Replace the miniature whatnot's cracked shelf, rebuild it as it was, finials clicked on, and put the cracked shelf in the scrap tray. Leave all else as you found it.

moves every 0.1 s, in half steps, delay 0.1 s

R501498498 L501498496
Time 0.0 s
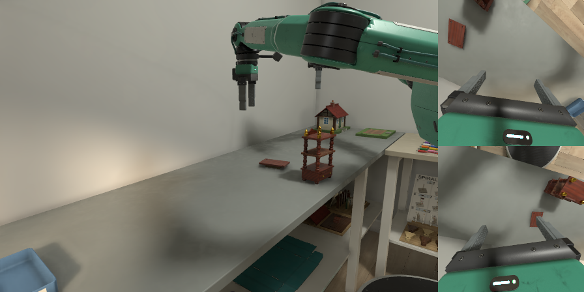C513 R604515560500600499467500406110e681473609 L518524477500600500468500405110e550484391

B500503497
B501510488
B502521475
B503532461
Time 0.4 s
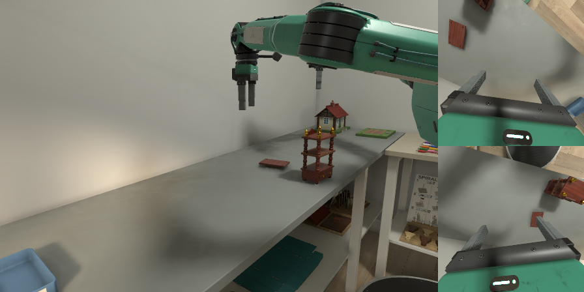C513 R605515560500600499465499406110e683473608 L518524479500600500465500406110e549484391

L500500494 B504542450
B506551440
B507557433
B508562426
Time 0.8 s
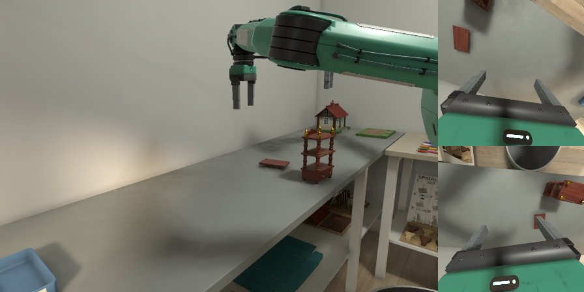C513 R616514553500600499449499414110e701473586 L516524488500600500449500414110e530484397

B508565421
R501498496 B509567420
B509567420
B509564422
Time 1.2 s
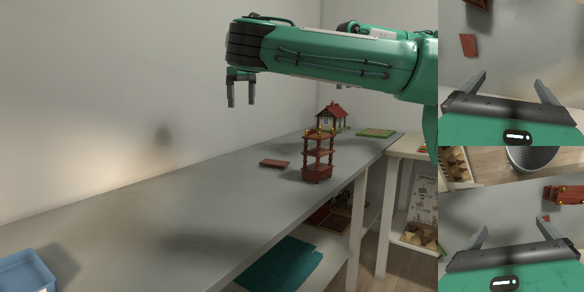C513 R626514543500600499433499426110e715473562 L516524500500600500433500426110e514484406

B508560427
B507555434
B505548443
B504539454
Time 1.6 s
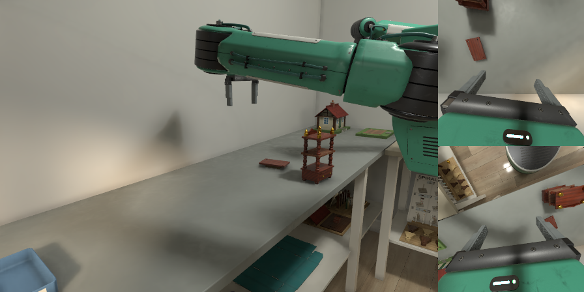C513 R635514530500600499418500442110e727473525 L517524513500600500418501442110e493484424

B503530464
B502519477
hold
hold
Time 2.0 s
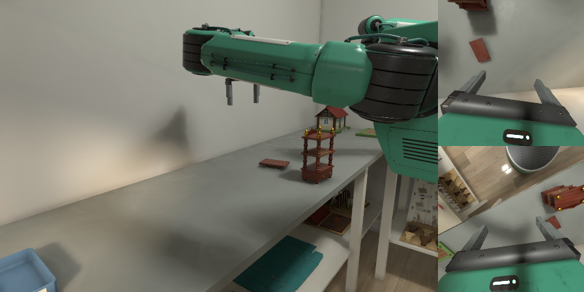C513 R637514526500600499414500449110e729473514 L519524517501600500414501448110e488484430

hold
hold
hold
hold
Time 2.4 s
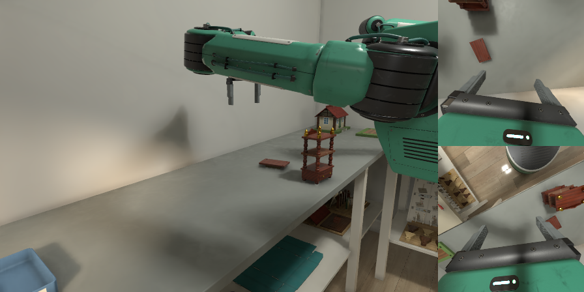C513 R638515526500600499414499448110e729473514 L519524517500600500414500448110e488484430

hold
R496506494496502500500
R491516490488504504500
R483530483478508507500
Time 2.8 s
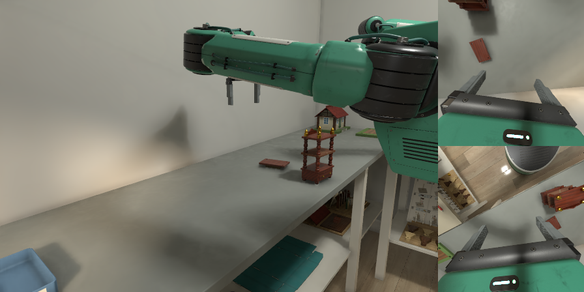C513 R637515526500600497414498449110e729473514 L519524517500600500414500448110e488484430

R478540479469512510500
R471548474460516511500
R467554468453520512500
R461558466448526513500
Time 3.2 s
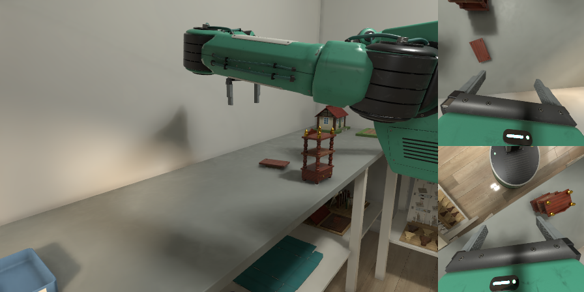C513 R632524522492596473410481460110e728478517 L519524517500600500414500448110e488484430

R459558467444532513500e493556519
R457556473441538510500e494558517
R457556477437544508500e495558513
R456554486438546507500e498562510
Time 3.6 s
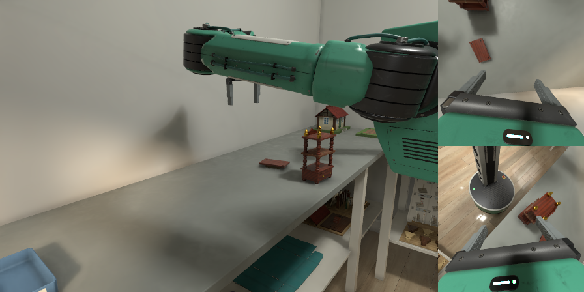C513 R622538515471573438407464501110e727491521 L519524517500600500414500448110e488484430

R461554496439548503500
R464556504442550500500
R470556512446548497500
R476556519451546494500
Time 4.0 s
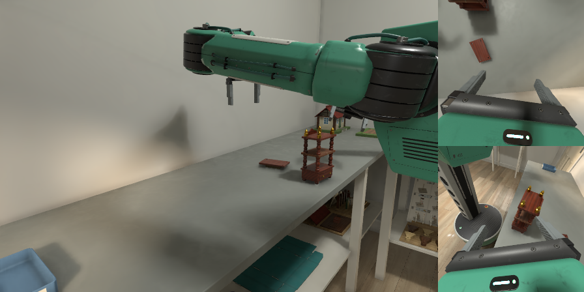C513 R615550516447544427415474546110e727503521 L519524517500600500414500448110e488484430

R483552522458540493500
R489548519466536494500
R494542517472530494500
R497532514479522494500
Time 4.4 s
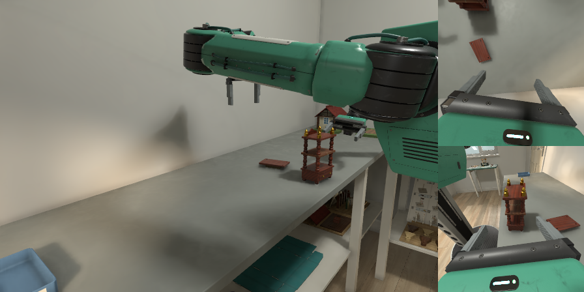C513 R612560520432529433428492569110e728508521 L519524517500600500414500448110e488484430

R497520507489514496500
R497508501496506499500
R499500497
hold
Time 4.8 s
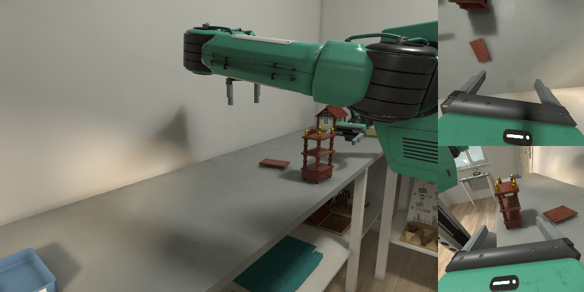C513 R612564522427526437435500576110e729511520 L519524517500600500414500448110e488484430

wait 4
R500496496
hold
R500496496
hold
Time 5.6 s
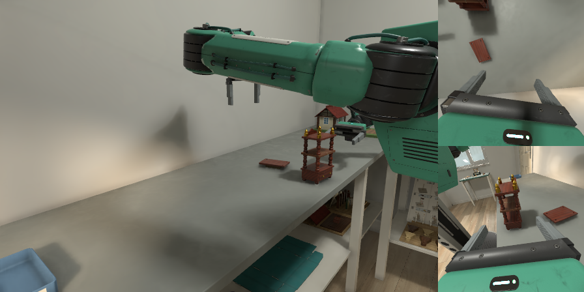C513 R612563522427526437434500576110e729511520 L519524517500600500414500448110e488484430

hold
R485516484 L526502495500514500460
R471534470 L550504491500526500460
R463546463498500499500 L566508490500534500460
R461548462 L567506491500536500500
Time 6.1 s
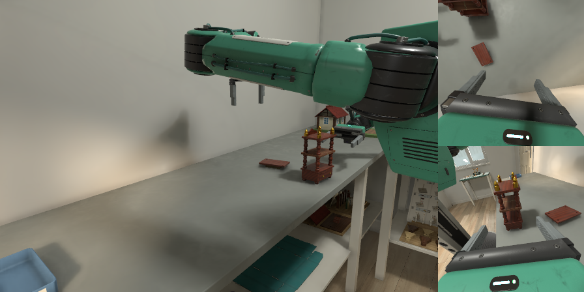C513 R608568518427526437434500575110e726514522 L526525516500600500409500459110e490484432

R459548461 L570508490500538500500
R459546461 L570506490501538498500
R460538459 L570508490501538498460e521502525
R458530459 L570508490500536500460
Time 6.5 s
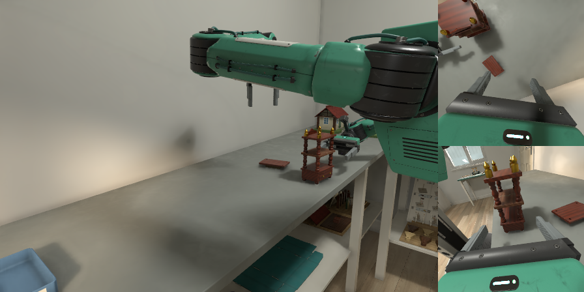C513 R601577512427525437435501576110e720519524 L538526515500600500402500481078e492485436

R457518460 L568508489500536500462
R459512461 L570508490500536500500
R458506463 L567506491500536500500
R458506463 L568506489501536498500
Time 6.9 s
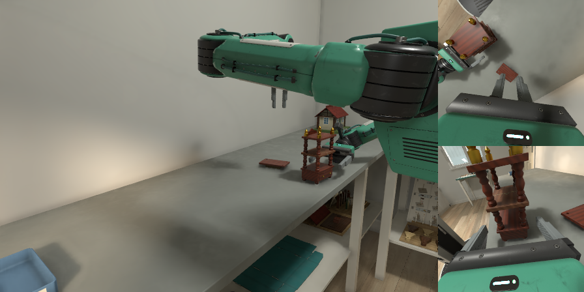C513 R592582504427525437434500576110e714524526 L553528514500600500400500508026e497486441

R458504463e461510513 L570506490501538498500
R463504467 L570508490500538500500
R476502478 L570508490500538500500e536500530
L570508490500536500500
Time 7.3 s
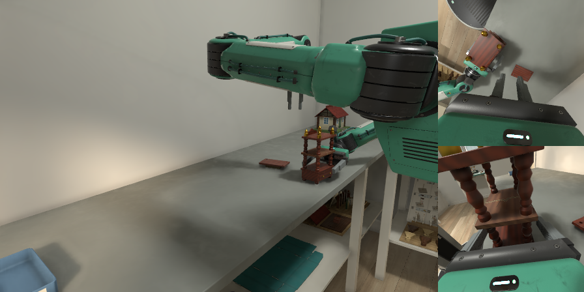C513 R583583496427525436434501576110e706526529 L569530512500600500407500537026e505487448

L567506491500536500500
L567508491500536500500
L563512492501536498500
L555518491501536498500
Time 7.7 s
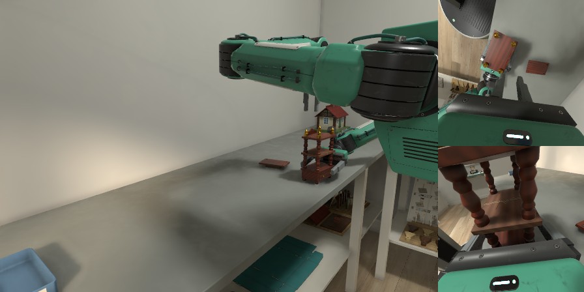C513 R583583496427525437435501576110e706526529 L584532511500600500420500560026e512488454

L534532494500530500500
L515542495500522500500
L501534496500512500500
L497514497
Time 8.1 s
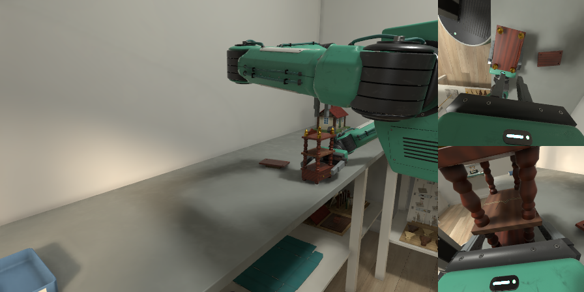C513 R583583496427525437435500576110e706526529 L590538510500600500433500574026e515492456

L499500497
hold
hold
hold
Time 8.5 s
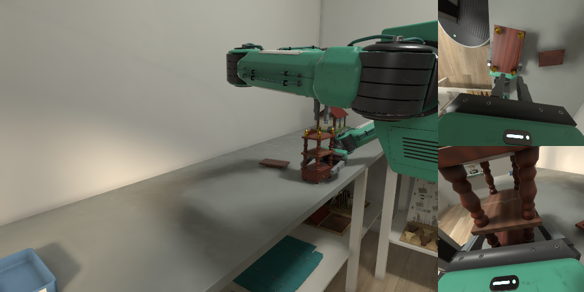C513 R583583496427525437435501576110e706526529 L590540510500600500434500575026e515493456

hold
hold
L500498496
L500496496
L500496496
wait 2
R501498498500500500460
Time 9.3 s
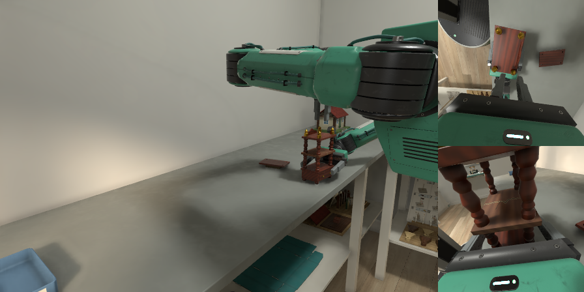C513 R583583496427525437435501576110e706526529 L590540510500600500434500575026e515493456

R501498498500500500460
R499498497500500500460
hold
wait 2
R501498498501500498460
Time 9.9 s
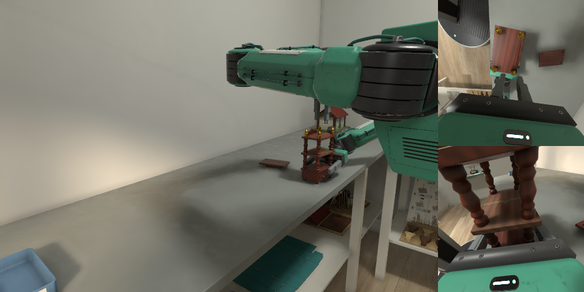C513 R583583496427525437435501576078e706526529 L590540510500600500434500575026e515493456

R501498498501500498460
R501498498500500500490
R501498498500500500490
R499500497501500498490
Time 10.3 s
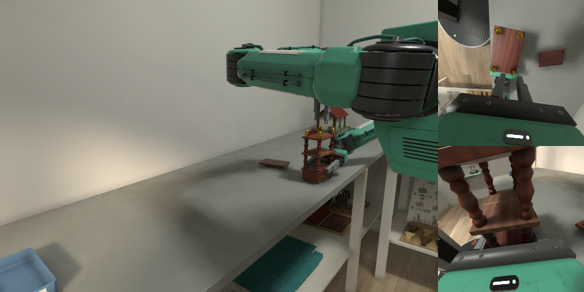C513 R583583496427525437435501576072e706526529 L590540510500600500434500575026e515493456

R499506497
R499508497
hold
hold
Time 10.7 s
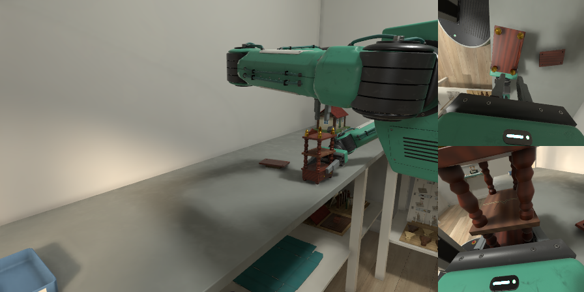C513 R583583496427526437435501576072e706526529 L590540510500600500434500575026e515493456

L497504503
R499508497500500500500 L498512506500502500500
L499526504e503512503
L500538500e501518503
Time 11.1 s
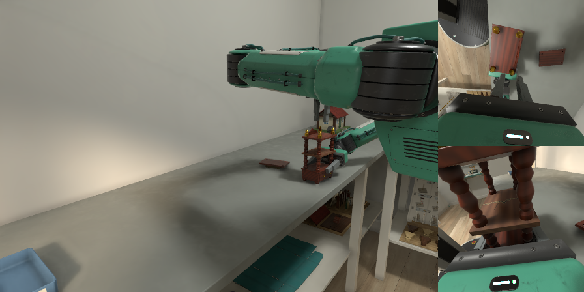C513 R583583496427526437435501576072e706526529 L590542511500600500435500576026e515493457

L499544497e499524502
L499538497e499524502
L499524497e496514499
L501512498
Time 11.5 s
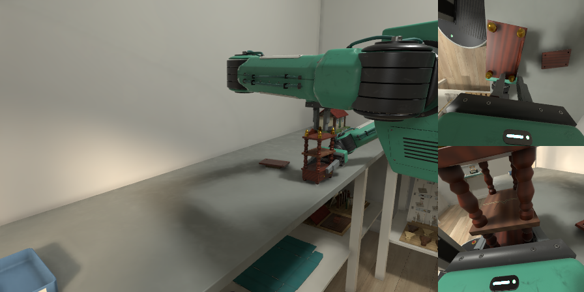C513 R583583496427526437435501576072e706526529 L590551511500600500435500576026e515498457

hold
hold
hold
L499498497501500498474
hold
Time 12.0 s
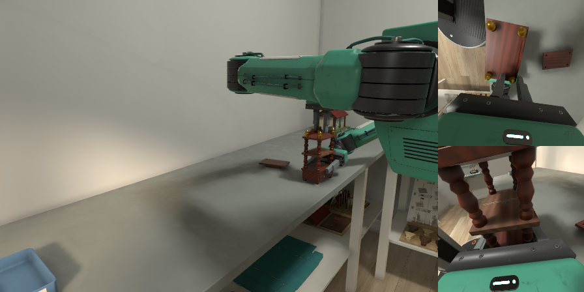C513 R583583496427526437435501576072e706527529 L590551511500600500435500576026e515498457

L498498499500500500500
L500498496
L500490496
L500452496
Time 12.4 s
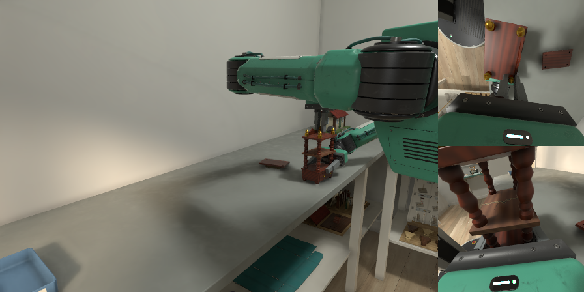C513 R583583496427526437434501576072e706527529 L590551511500600500435500576013e515498457

L494412493
L473412475
L447450454e448474461
L424480440e427490445
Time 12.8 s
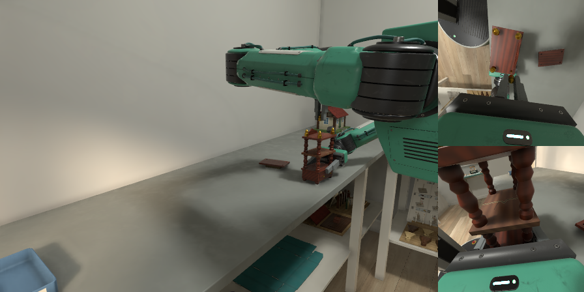C513 R583583496427526437435501576072e706527529 L588539509500600500435500576013e513492455

L418496433e421500436
L418512433
L422524434
L432546442
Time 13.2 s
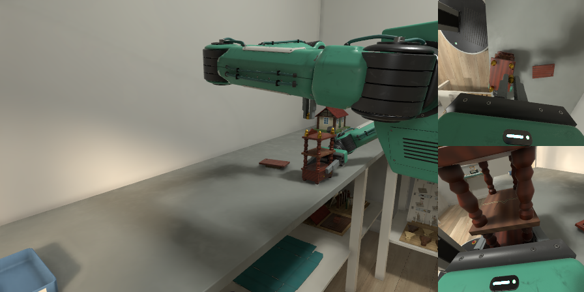C513 R583584496427526437435501576072e706527529 L572537496500600501435500576013e497491442

L442566450
L456582462
R501508496 L467592473
L477600481e483552477
